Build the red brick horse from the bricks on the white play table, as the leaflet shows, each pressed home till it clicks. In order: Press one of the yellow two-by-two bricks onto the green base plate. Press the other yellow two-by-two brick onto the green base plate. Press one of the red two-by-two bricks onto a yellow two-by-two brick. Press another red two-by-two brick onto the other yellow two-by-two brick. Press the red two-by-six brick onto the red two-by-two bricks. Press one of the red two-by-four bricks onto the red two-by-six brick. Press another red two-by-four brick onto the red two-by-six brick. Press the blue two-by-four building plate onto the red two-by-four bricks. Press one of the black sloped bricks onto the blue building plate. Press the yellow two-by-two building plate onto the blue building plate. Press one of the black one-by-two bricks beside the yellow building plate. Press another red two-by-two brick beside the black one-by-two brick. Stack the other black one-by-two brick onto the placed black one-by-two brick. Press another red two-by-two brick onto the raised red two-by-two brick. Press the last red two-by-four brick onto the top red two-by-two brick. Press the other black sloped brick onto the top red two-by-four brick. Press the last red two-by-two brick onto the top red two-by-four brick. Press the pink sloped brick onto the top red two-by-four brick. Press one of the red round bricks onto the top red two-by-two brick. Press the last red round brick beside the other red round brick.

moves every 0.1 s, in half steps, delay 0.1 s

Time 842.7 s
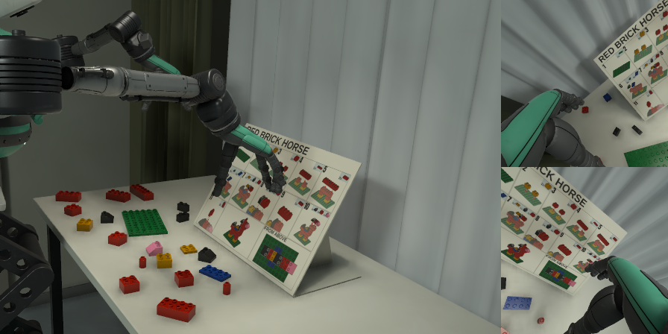C516 R500581495500600499588500548096t515488623i521606624m504606625r487607622l472604602e428523415 L448560593501600500412500452096t515512623i521394624m504394625r487393622l472396602e368536640

hold
Lm500502500
Li498500500m500519499r500511501l500502501
Li496500500m500544485r500542494l502524507
Li495500500m501556462r502564467l506554496
Lm502543456r503553447l507562468
Li498500500m502519467r502525453l504540454
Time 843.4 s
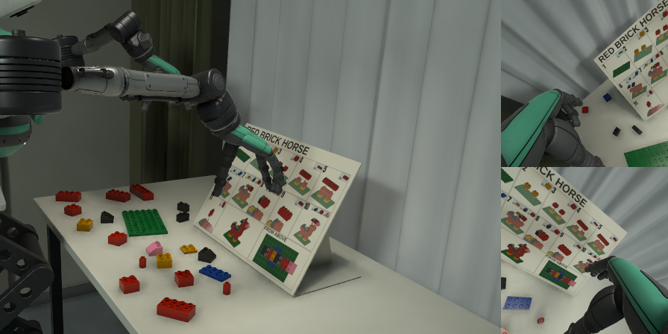C516 R500581495500600499588500548096t515488623i521606624m504606625r487607622l472604602e428523415 L448560593501600500412500452077t515512623i517395624m505446601r488448605l476435606e368536640

Lr501504475l502513464
Lm501502493
Li500501500m500501496r500500497l501499494
L496498493t500494501i500506501m500500497
L490496482t500489501i500511501l500500497
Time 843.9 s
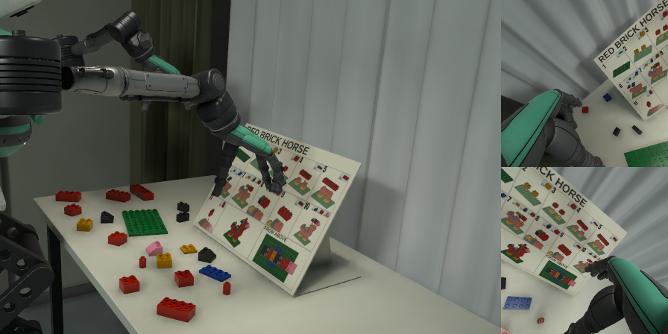C516 R500581495500600499588500548096t515488623i521606624m504606625r487607622l472604602e428523415 L448560593501600500412500452071t515512623i516396624m506457575r490460567l479461562e368536640

L476512464500512500500t500488501i499514501
L463542446500528500500t500487500i500514500
L456560446500546500500t500487500i500513500
L458560455498558500500t500487500i500513500
L460558463498564500500t500487500i500506500
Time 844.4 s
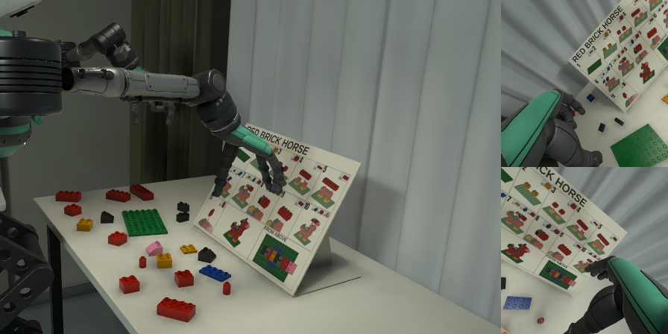C516 R500581495500600499588500548096t515488623i521606624m504606625r487607622l472604602e428524415 L439571580501600500402501481039t515491624i515418625m506456575r490460566l478461560e363542642

L460556465498568500500t500495500i500505500e442524516
L461556467498568500500t500497500i500503500e445518511
L459558469498566500500t500498500
L458558472500566500500t500501500
L458558472500568500500t501489498i501512498m500500498r500499498l501500498
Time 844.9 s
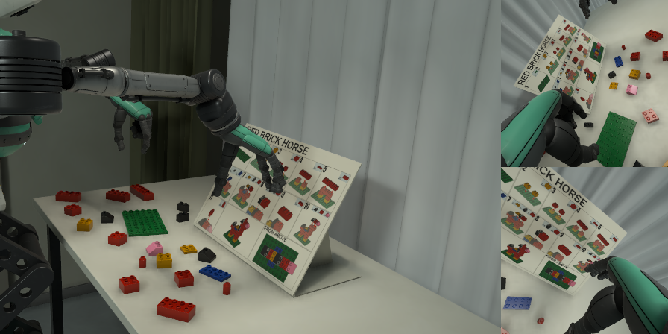C516 R500581495500600499588500548096t515488623i521606624m504606625r487607622l472604602e428524415 L429585572500600500407500536029t515484624i515424625m506456575r490460566l478461560e351547644

L458558474498568500500t500498500i500501500m500500499r500499500l501500500
L457560478498566500500t500490499i500508499m500500499r500500499l500500499
L457558480498566500500t499504501i499494501m500500501r500500501l500500501
L455558480500566500500
L456558482500566500500
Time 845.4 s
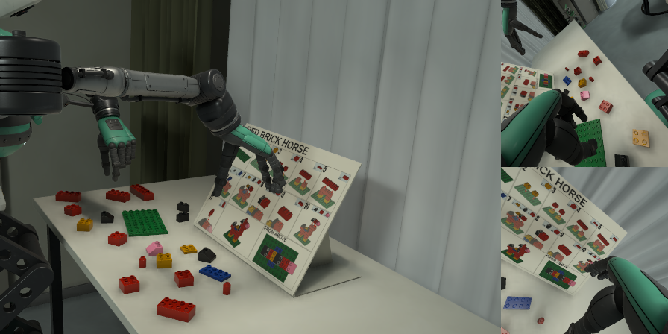C516 R500581495500600499588500548096t515488623i521606624m504606625r487607622l472604602e428524415 L418601566500600500445500584021t515479624i515428625m506456574r490460566l479461559e345553644

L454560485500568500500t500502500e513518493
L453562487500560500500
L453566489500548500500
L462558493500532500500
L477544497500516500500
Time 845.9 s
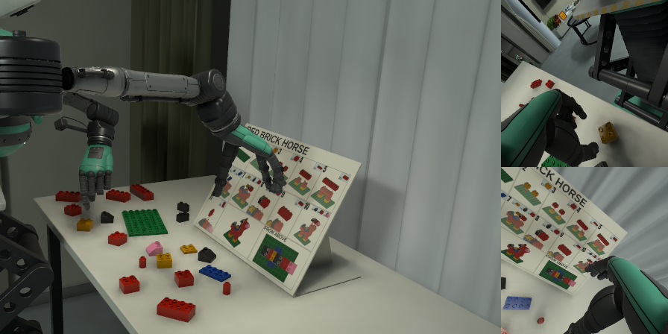C516 R500581495500600499588500548096t515488623i521606624m504606625r487607622l472604602e428524415 L405618562500600500495500600027t515482624i515425625m506456574r490460566l479461560e346559643

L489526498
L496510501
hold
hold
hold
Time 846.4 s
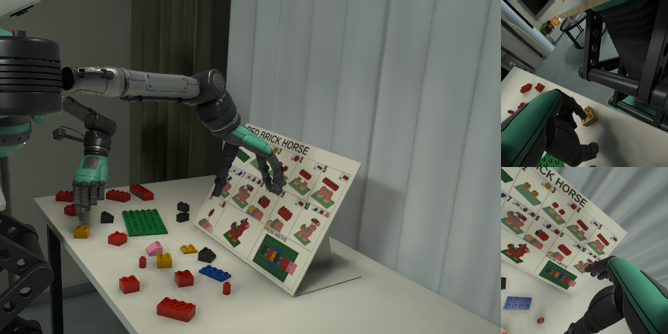C516 R500581495500600499588500548096t515488623i521606624m504606625r487607622l472604602e428524415 L403623562500600500499500600027t515482624i515425625m506456574r490460566l479461560e346561642

L505486495
L516476489
L539472472500498500500
L562476455500496500500
L578482441500492500500e592512469
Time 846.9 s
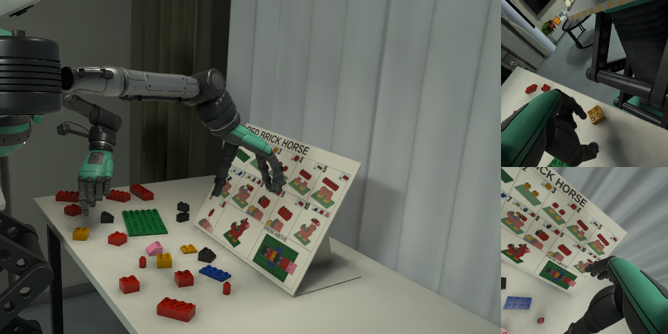C516 R500581495500600499588500548096t515488623i521606624m504606625r487607622l472604602e428524415 L409618558500600500498500600027t515482624i515425625m506456574r490460566l479461560e351561641

L587490434500488498500e598510460
L590496431500488498500
L590498431500486498500
L592500430500486498500
L590502431500486498500
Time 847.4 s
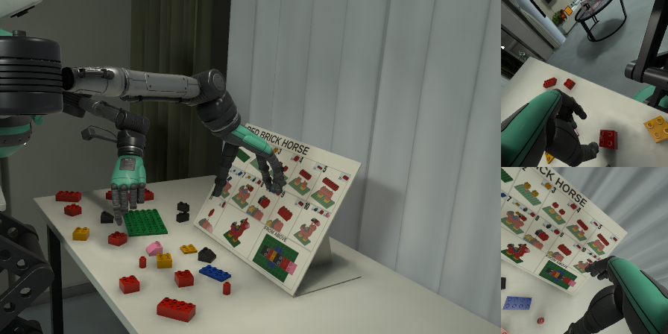C516 R500581495500600499588500548096t515488623i521606624m504606625r487607622l472604602e428524415 L435616538499600500486500599027t515482624i515425625m506456574r490460566l479461560e380566625

L590506433500486498500e571502428
L587510435500488498500e563500426
L574516444500492498500e549504431
L558520456500494498500e535506440
L537522472
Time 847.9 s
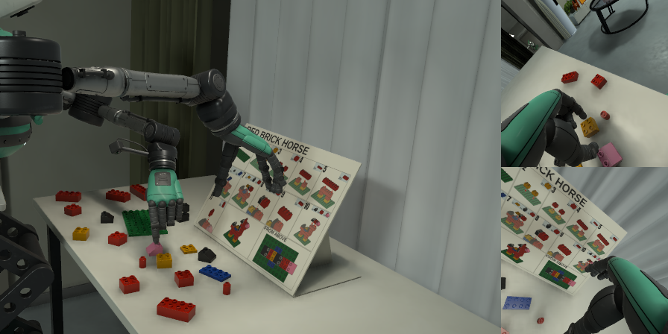C516 R500581495500600499588500548096t515488623i521606624m504606625r487607622l472604602e428524415 L455619523499600500478500597027t515482624i515425625m506456574r490460566l479461560e394566609

L520520486
L505514497
hold
hold
L500500500
